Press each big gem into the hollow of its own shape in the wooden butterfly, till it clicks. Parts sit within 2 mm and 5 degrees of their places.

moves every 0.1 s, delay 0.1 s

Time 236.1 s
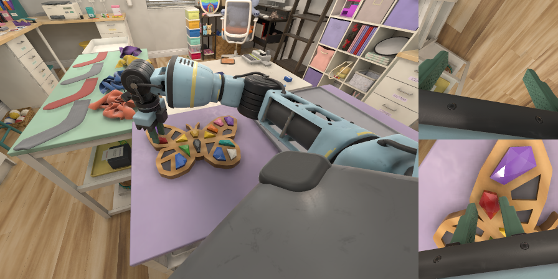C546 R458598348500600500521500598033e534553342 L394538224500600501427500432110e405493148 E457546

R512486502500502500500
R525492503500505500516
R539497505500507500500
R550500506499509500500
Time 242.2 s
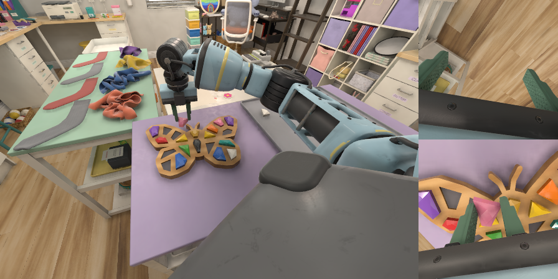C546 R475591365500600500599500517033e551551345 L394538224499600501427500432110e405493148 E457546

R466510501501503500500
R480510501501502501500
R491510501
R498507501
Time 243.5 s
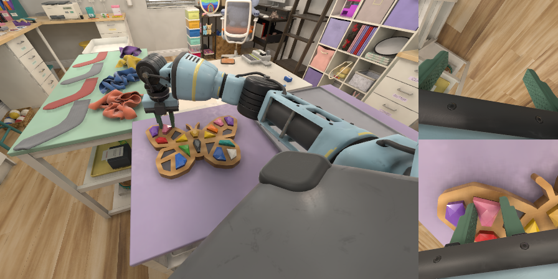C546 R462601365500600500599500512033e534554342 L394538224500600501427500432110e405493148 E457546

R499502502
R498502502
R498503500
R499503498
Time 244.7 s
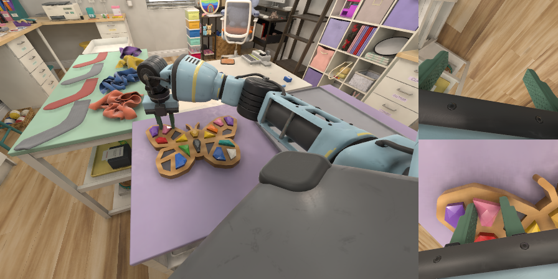C546 R461602366500600500599500512033e534554342 L394538224499600501427500432110e405493148 E457546

R500513501
R500512501
R500509501
R500505501
R500502501
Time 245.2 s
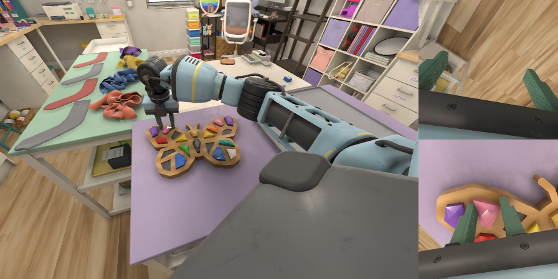C546 R461603366500600500599500512033e534554342 L394538224499600501427500432110e405493148 E457546

R500499501
hold
hold
R500499500500500500510
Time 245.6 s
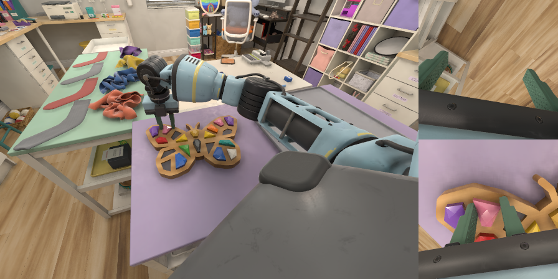C546 R462602366500600500599500512033e534554342 L394538224500600501427500432110e405493148 E457546

R500499500500500500505
R500499500
R500495500
R500490500
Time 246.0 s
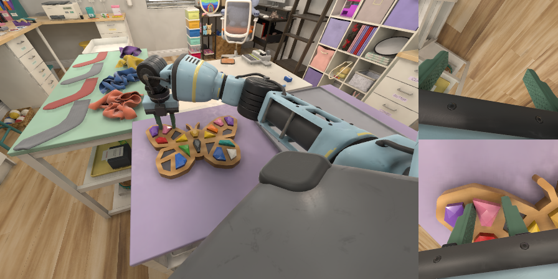C546 R462602366500600501599500512038e534554341 L394538224500600501427500432110e405493148 E457546

R500485500
R502483500
R508485503
R517489506500499500520
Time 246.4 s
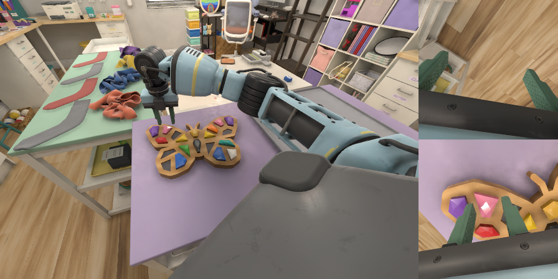C546 R462595366500600500599500512038e535551342 L394538224500600501427500432110e405493148 E457546

R531494511
R543498515
R552500518499499500500
R556501519499498500500
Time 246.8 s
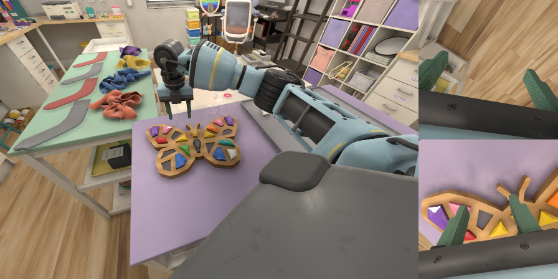C546 R477593371500600501599500513058e546551345 L394538224500600501427500432110e405493148 E457546

R558501520
R559500520500499500500
R559500521500498500500
R558501520
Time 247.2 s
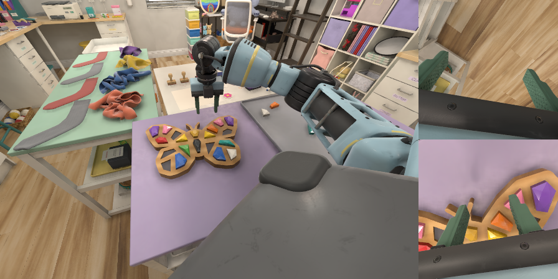C546 R503593380500600500599500515058e568551345 L394538224500600501427500432110e405493148 E457546

R558500520500499500500e541493491
R558500520500499500500e538490490
R558500521500498500500e532493490
R558500521e530494488
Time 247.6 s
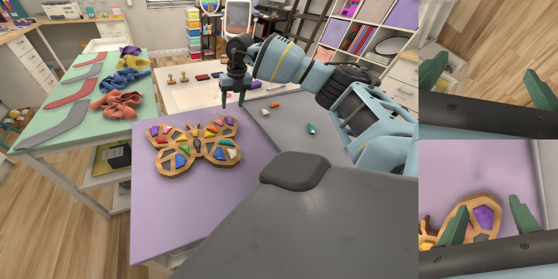C546 R529593389500600500598500518058e586548341 L394538224500600501427500432110e405493148 E457546

R558500520500499500500e526495489
R559500520500499500500e523496489
R559501520500498499500e519495490
R557501520
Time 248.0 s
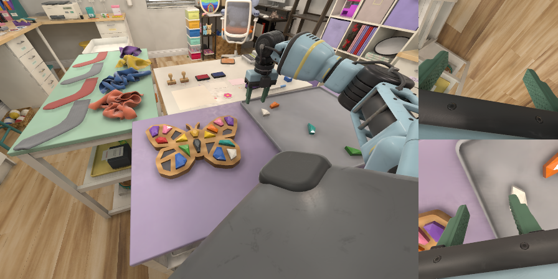C546 R554593398500600500598500520058e598546336 L394538224500600501427500432110e405493148 E457546

R551503519500499500500
R545505516
R532507511501499500500
R519507507
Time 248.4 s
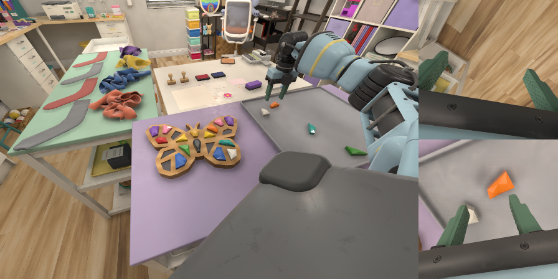C546 R576594406500600500598500522058e603544334 L394538224500600501427500432110e405493148 E457546

R508506504
R503504502
R500502500
hold
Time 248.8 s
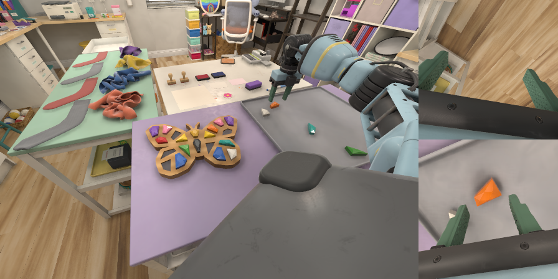C546 R580597407500600500597500522058e603545334 L394538224500600501427500432110e405493148 E457546

R500500500
hold
R500501500
R500504500
R500507501
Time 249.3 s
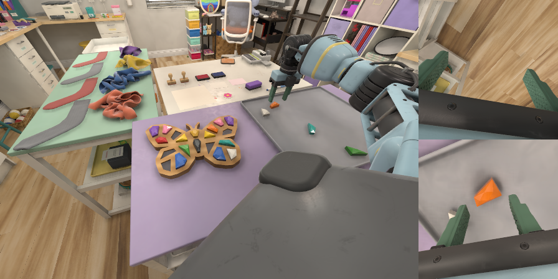C546 R579597407500600500597500522058e603545333 L394538224500600501427500432110e405493148 E457546

R500511501500499500500
R500513501
R500512500
R499509500
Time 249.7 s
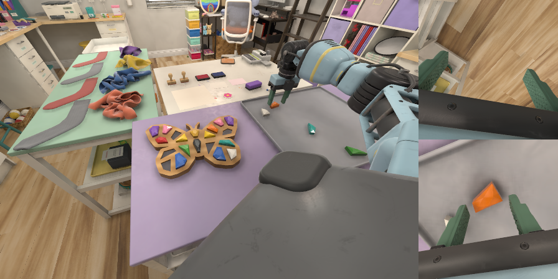C546 R580602407500600500597500523058e603546334 L394538224500600501427500432110e405493148 E457546

R499506500
R500503500500500500477
R500501500
hold
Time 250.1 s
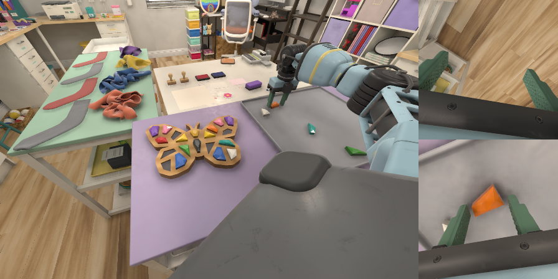C546 R580604407500600500597500523049e603547334 L394538224500600501427500432110e405493148 E457546

hold
R500499500
R500493500
R500486500500500500490
R498479499
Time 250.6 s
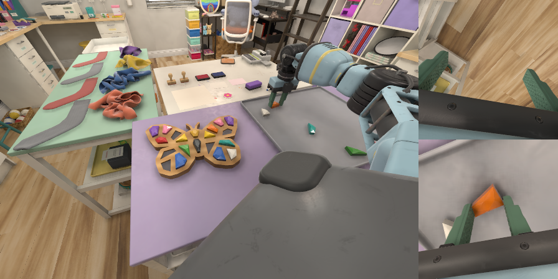C546 R579603407500600500597500523043e603546334 L394538224500600501427500432110e405493148 E457546

R494475497500499500500
R483477491500497500500
R471483485500496500500
R459491480499495500500
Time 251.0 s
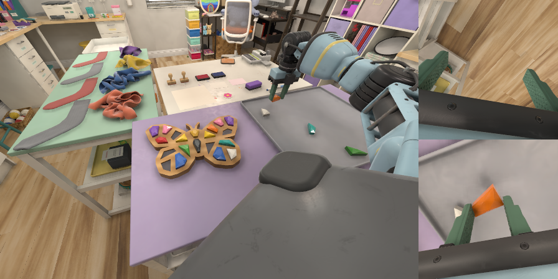C546 R576593406500600501597500525043e603544333 L394538224500600501427500432110e405493148 E457546

R450497476499494500500
R445500474500493500500
R444500473500492500500
R444500473499492500500e482502510
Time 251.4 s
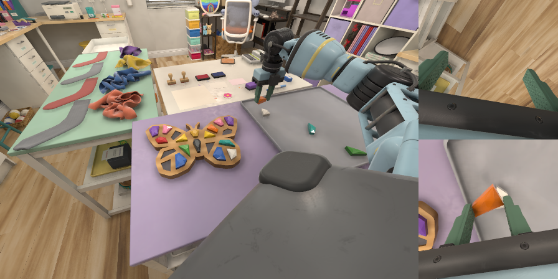C546 R555591396500600501594500534043e601545334 L394538224500600501427500432110e405493148 E457546

R444500473499493500500
R444500474500493500500
R444501473500492500500
R443500473500493500500
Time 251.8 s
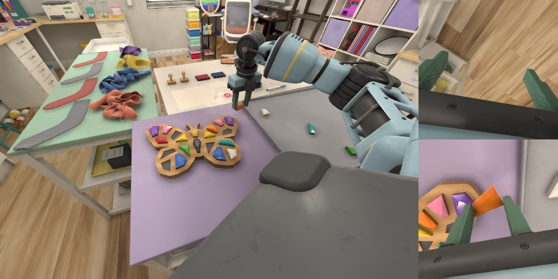C546 R530591384500600500590499544043e592547339 L394538224500600501427500432110e405493148 E457546

R443500473500493500500
R444500473500492500500
R444500473500492500500e458502508
R444500474500493501500e456500506
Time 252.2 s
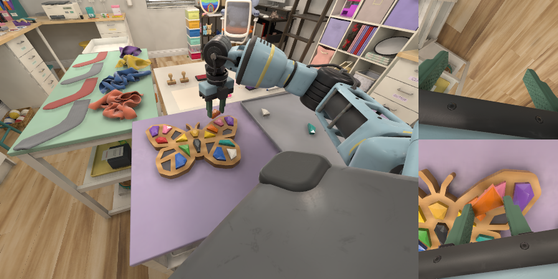C546 R505591372501600500584499554043e576550344 L394538224499600501427500432110e405493148 E457546

R444501474500493501500
R449505476500493500500
R457508480500494500500
R469510486
